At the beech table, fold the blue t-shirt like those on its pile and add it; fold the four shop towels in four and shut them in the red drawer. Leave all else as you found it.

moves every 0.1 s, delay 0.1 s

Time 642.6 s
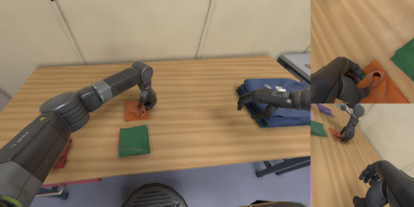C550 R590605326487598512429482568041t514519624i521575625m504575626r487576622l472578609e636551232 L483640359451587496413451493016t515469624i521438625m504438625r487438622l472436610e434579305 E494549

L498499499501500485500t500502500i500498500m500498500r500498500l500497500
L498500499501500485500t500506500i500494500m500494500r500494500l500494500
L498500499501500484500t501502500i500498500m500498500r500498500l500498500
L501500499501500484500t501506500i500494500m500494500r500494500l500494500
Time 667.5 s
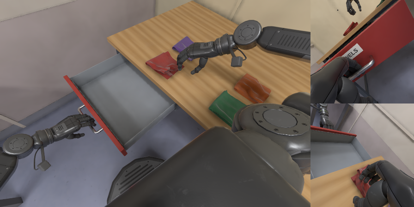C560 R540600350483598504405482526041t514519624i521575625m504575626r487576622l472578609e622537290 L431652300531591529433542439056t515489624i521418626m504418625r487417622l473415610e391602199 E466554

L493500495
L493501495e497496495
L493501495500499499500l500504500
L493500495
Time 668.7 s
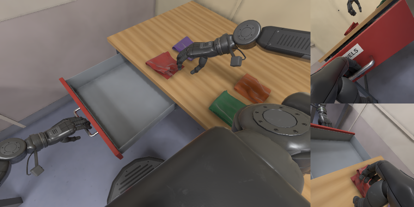C560 R539600351483598505405482527041t514519624i521575625m504575626r487576622l472578609e622537291 L427652296531591529433542439056t515489624i521418626m504418625r487417622l473416609e390601196 E466554

R483497518499508498500t501501500r500498500l500498500 Ll500503501
R479497524499511497500t501505500i500497500m500498500
R476496528499513496500t500502500i500498500r500498500
R475496529498514496500t500504500i500497500 Li501500500
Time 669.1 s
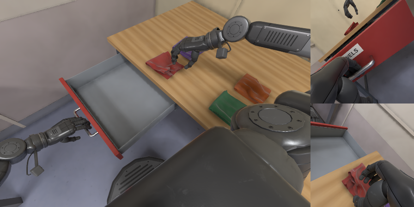C560 R532600359487599505409486539037t515521624i521573625m504574626r487574622l472576609e619539298 L427652296531591529433542439056t515489624i521418626m504418625r487417622l473415609e390601196 E466554

R475497528498515496500t499500500i500499500m500499500l500498500
R475498526498515496500t500499500r500499500 Ll499503500
R476498525499515496500t501500500r500498500
R477499524499513496500t501505499i500497499m500498499
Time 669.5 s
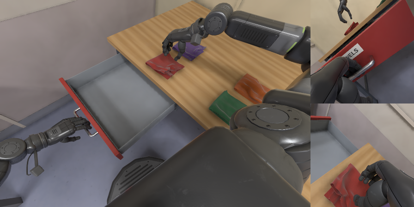C560 R523599371494600503418493557035t515522624i521572625m504572625r487573622l472574609e612548311 L427652296531591529433542439056t515489624i522418626m504418625r487417622l473416609e390601196 E466554

R478502522498512496500t500502500i500498500m500498500l501498500
R479510521497510496500t500504500i500498500m500498500
R480518520497508496500t499499500r500499500 Li499500500l499503501
R484523516497506496500t500502500i500499500l500499500
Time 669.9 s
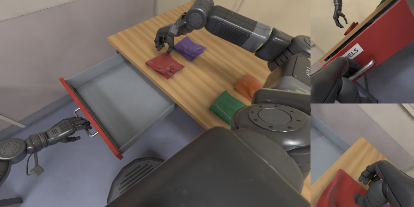C560 R515602380499600500428500569030t515525624i521570625m504570625r487571622l473573609e601558322 L427653296531591529433542439056t515489624i522418626m504418625r487417622l473415609e390601196 E466554

R487522512498505497500t500499500m500499500
R491516508499504498500
R494509504 L499500499
R497504501500501499500i500501500 Ll500503501
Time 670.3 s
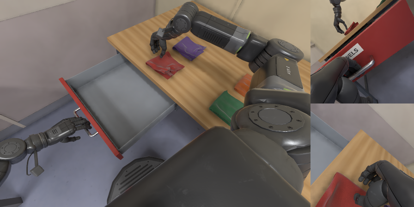C560 R510610385503600496433505574029t515525624i521569625m504569625r487570622l473572609e593564328 L427653296531591529433542439056t515489624i521418626m504418625r487417622l473415609e390601195 E466554

hold
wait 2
Ll499503500
R500499499
R500503499
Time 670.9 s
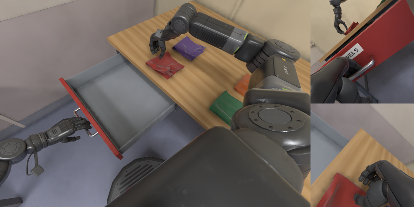C560 R510611385503600496433505574030t515525624i521570625m504569625r487570622l473572609e592565329 L427653296531591529433542439056t515489624i521418626m504418625r487417622l473415609e390601195 E466554

R500508499
R500511499 Li501500500
R500511499
R499507499
